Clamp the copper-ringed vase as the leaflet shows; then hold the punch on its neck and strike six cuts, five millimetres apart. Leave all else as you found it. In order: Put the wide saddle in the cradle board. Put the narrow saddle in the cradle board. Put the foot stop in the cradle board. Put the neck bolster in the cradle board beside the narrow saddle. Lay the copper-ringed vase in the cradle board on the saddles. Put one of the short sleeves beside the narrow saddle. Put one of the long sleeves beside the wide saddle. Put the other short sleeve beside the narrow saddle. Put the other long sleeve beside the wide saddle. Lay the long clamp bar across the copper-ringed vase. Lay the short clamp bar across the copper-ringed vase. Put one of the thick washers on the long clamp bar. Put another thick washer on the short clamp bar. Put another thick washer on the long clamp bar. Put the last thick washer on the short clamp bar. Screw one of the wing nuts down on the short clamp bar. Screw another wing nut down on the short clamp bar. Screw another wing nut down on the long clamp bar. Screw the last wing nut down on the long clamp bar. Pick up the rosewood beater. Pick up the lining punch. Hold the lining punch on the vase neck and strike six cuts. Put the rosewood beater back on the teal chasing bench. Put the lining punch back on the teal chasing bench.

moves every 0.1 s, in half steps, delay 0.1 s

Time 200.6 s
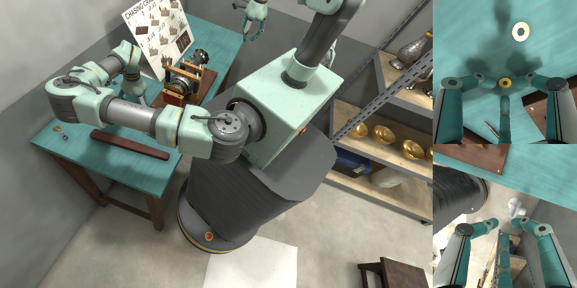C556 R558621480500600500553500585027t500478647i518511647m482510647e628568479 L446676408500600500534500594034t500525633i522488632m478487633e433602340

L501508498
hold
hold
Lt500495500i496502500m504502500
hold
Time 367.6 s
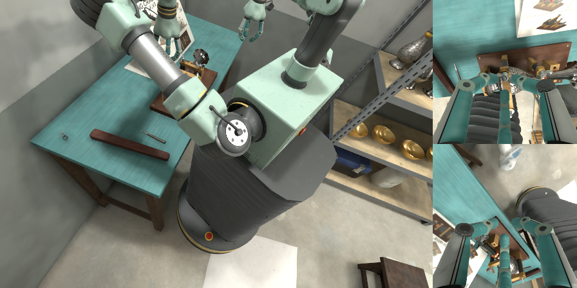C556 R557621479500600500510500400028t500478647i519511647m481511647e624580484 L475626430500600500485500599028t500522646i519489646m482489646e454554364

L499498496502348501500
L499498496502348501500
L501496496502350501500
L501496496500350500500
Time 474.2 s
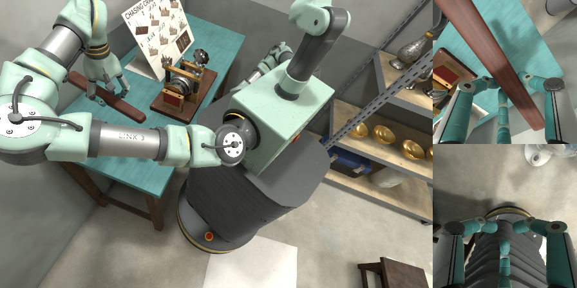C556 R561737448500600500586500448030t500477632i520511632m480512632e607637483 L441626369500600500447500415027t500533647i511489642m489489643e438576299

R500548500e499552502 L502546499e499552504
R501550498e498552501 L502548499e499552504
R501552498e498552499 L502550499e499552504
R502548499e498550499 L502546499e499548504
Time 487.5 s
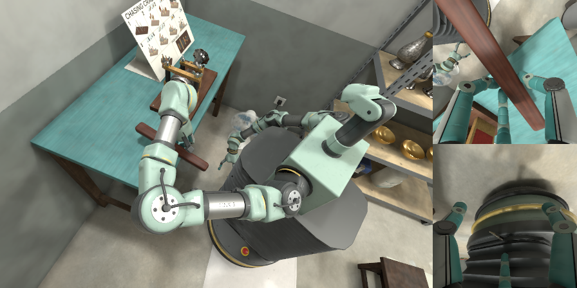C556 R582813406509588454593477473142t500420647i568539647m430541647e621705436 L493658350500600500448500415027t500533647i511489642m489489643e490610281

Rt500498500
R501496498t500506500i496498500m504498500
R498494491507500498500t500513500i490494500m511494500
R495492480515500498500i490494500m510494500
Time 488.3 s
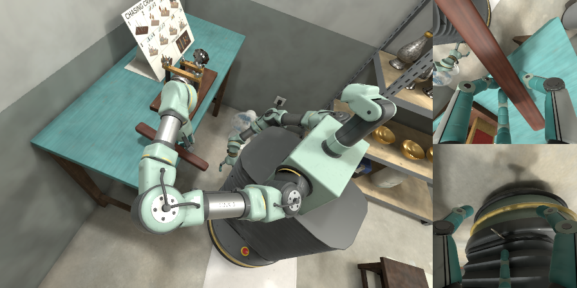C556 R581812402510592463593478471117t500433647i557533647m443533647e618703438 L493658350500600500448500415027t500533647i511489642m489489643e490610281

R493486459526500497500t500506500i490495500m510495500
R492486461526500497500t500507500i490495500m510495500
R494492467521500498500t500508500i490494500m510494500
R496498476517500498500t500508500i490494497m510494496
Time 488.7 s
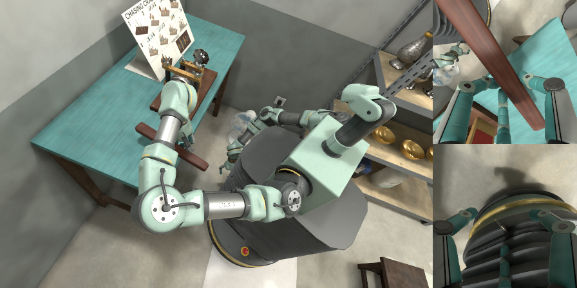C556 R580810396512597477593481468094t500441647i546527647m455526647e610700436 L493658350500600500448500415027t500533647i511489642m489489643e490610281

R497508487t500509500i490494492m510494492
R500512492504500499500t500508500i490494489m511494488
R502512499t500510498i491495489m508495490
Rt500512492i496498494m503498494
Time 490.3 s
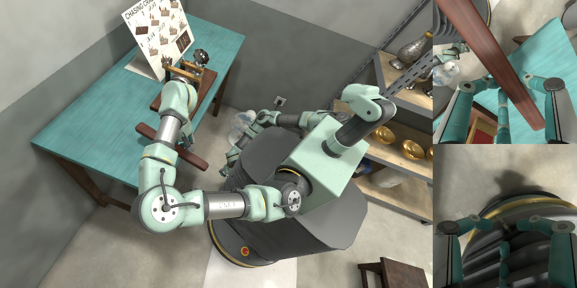C556 R579812392513598485593483467045t500469633i526515632m474515632e607701432 L493658350500600500448500415027t500533647i511489642m489489643e490610281

R499500502494444513500
R499500502491428516500e505500504
R499500504487416517500e508502502
R499500504485410519500
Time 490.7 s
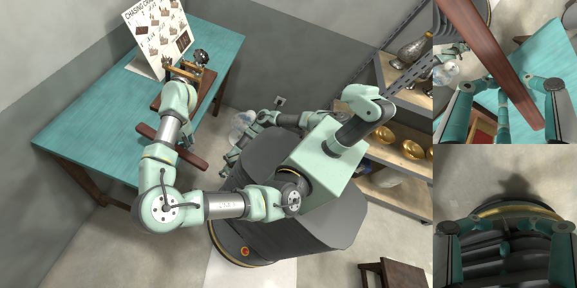C556 R579812393511598485599489499046t500469633i527515632m473515633e607701432 L493658350500600500448500415027t500533647i511489642m489489643e490610281

R499502504481410516500e508504500
R499502504482416514500
R499500504483430508500
R499500504488446507500
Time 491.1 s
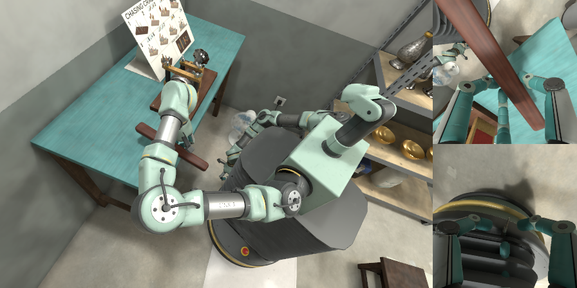C556 R579813393511597480588500548046t500469633i527515632m473515633e608701433 L493658350500600500448500415027t500533647i511489642m489489643e490610281

R499504502491466504500
R500510500495482503500
R502514499
R502514499500498500500
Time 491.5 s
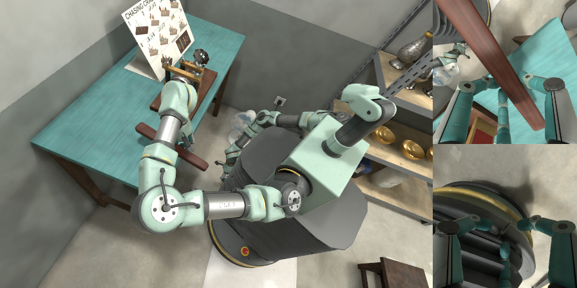C556 R578814394513597478576505564046t500469633i527515632m473515633e606701432 L493658350500600500448500415027t500533647i511489642m489489643e490610281

R502512501
R500508500
hold
hold
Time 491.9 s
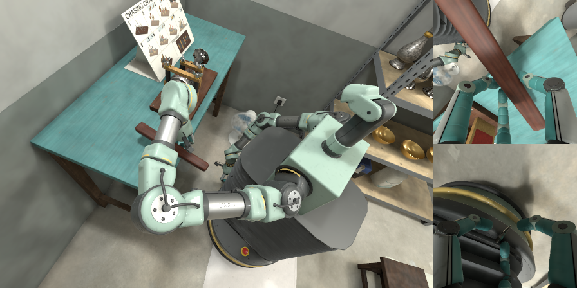C556 R578817394513597478576504565046t500469633i527515632m473515633e606703429 L493658350500600500448500415027t500533647i511489642m489489643e490610281

hold
Rt500503500i497498500m504498500
Ri496498500
Rt500503500m504498500
Rt500506500i496498500m504497500
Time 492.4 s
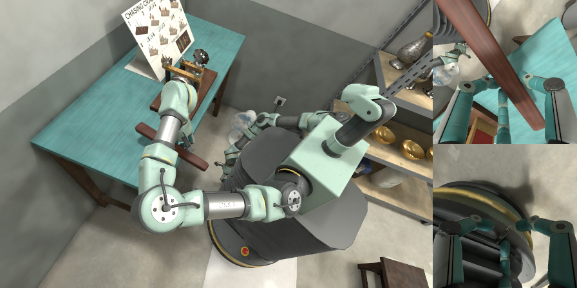C556 R578817393513597478576504565040t500472633i524514632m476514633e606704429 L493658350500600500448500415027t500533647i511489642m489489643e490610281

Ri496498500m504497500
Ri496498500m504497500
Rt500503500i496498500m504498500
Rt500503500i496498501m504498500
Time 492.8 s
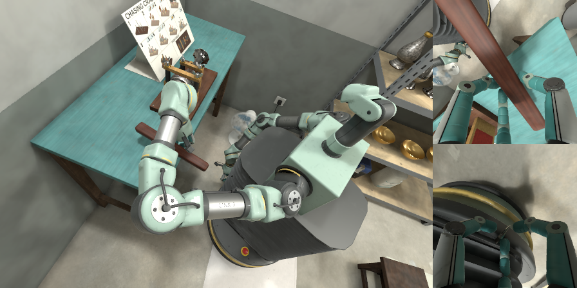C556 R578817393513597478576504565029t500477633i520512632m481511633e606704429 L493658350500600500448500415027t500533647i511489642m489489643e490610281

Rt500503500i496498501m504498500
Rt500504500i496497500m504497500
Rt500504500i495497500m504497500
Rt500504500i495497500m505497500
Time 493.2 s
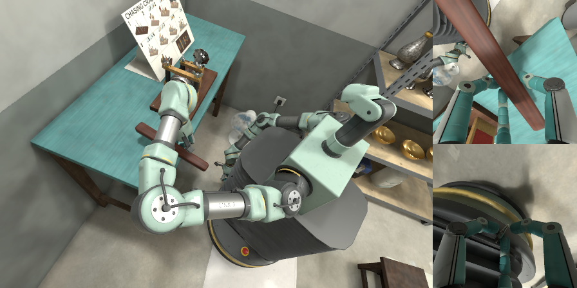C556 R578817393513597478576504565020t500481633i515509633m485509633e606703429 L493658350500600500448500415027t500533647i511489642m489489643e490610281

Rt500504500i495497500m505497500
Rt500505500i495497500m505497500
Rt500505500i495497500m505497500
Rt500500499i495497499m505497499
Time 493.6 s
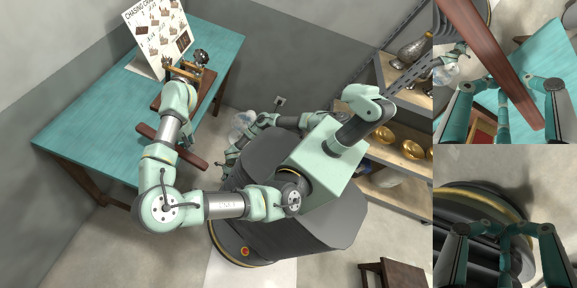C556 R578817393513597478576504565008t500486633i509505633m490506633e606703429 L493658350500600500448500415027t500533647i511489642m489489643e490610281

Ri495497499m505496499
Rt500502498i498499498m502498498
Rt500506498i496498497m503497497
Rt500508496i494497494m506496494
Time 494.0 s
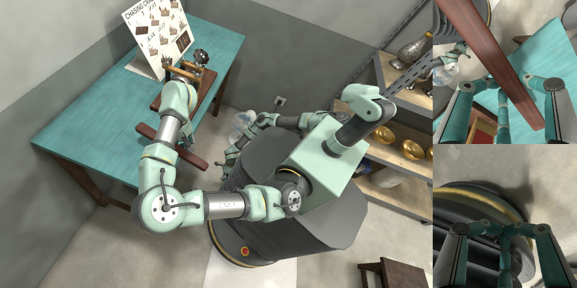C556 R578817394513597478576504565004t500486633i506503633m493505633e606703429 L493658350500600500448500415027t500533647i511489642m489489643e490610281

Rm507495494
Rt500505497i495497496m505496496
Rt500504498i497498498m503497497
hold
hold
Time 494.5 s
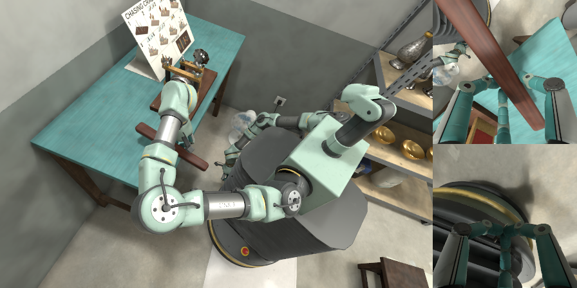C556 R578817393513597478576504565002t500487633i506503632m494505632e606703429 L493658350500600500448500415027t500533647i511489642m489489643e490610281

R499498502
R497498503
R494498507
R493498511
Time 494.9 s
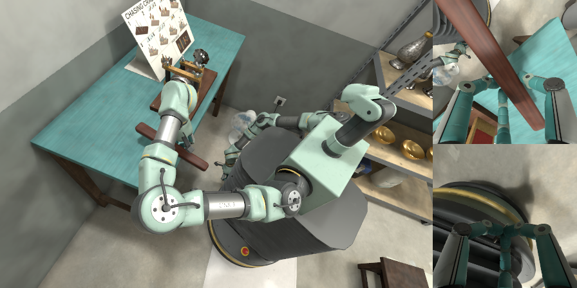C556 R578817394513597478576504565002t500488632i506504632m493505632e606703429 L493658350500600500448500415027t500533647i511489642m489489643e490610281

R490498514
R490498514
R491496512
R491496510
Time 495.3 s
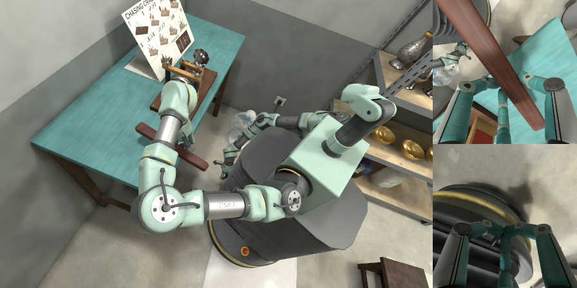C556 R576817396513597478576504565002t500488633i506504632m493505632e606703429 L493658350500600500448500415027t500533647i511489642m489489643e490610281

R492496508
R494498507i496497497m505496496
R496498505t500505497
Ri495497496m506495495
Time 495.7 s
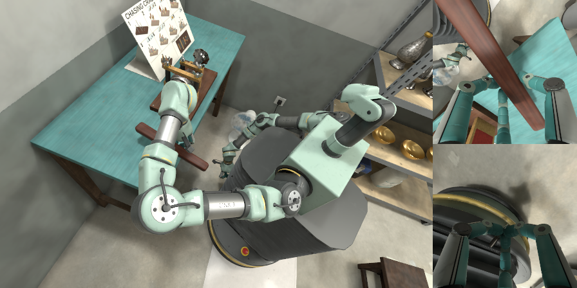C556 R575817397513597478576504565002t500488633i506504632m493505632e605703428 L493658350500600500448500415027t500533647i511489642m489489643e490610281

Rt500506497
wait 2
Rt500503498i497498497m503497497
Rt500499500i500499500m500499500
Rt500498500i501501500m499501500
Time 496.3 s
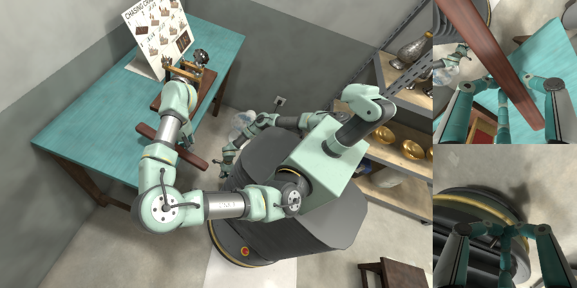C556 R575817398513597478576504565002t500488633i506504632m493506632e605703428 L493658350500600500448500415027t500533647i511489642m489489643e490610281

Rt500497500i503501500m497501500
Rt500496500i503502500m496502500
Rt500493500i509505500m492504500
Rt500485501i516509500m485508500
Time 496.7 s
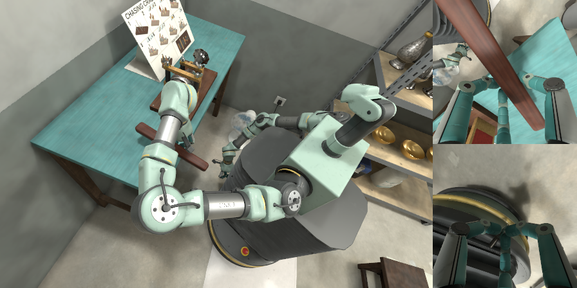C556 R575817398513597478576504565010t500484633i509505632m490507633e605703428 L493658350500600500448500415027t500533647i511489642m489489643e490610281

Rt500486500i517509501m484508500
hold
Rm494503500
hold
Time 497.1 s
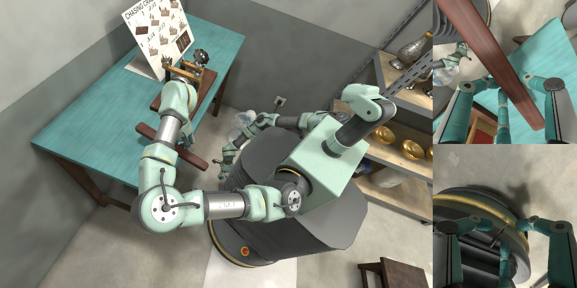C556 R575817398513597478576504565044t500469633i525514633m474515633e605703428 L493658350500600500448500415027t500533647i511489642m489489643e490610281

Ri501501500
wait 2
R505496495502498501500
R509496490502496501500
R512496487504494501500
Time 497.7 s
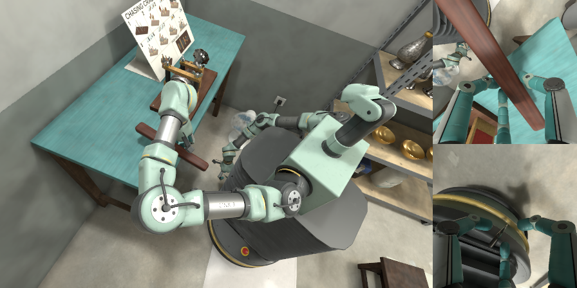C556 R575817397513597478576504565046t500469633i527516633m473516633e605703428 L493658350500600500448500415027t500533647i511489642m489489643e490610281

R512496485504494501500
R512496485506494502500
R512494487e506504502
R511496489504496501500e511508499
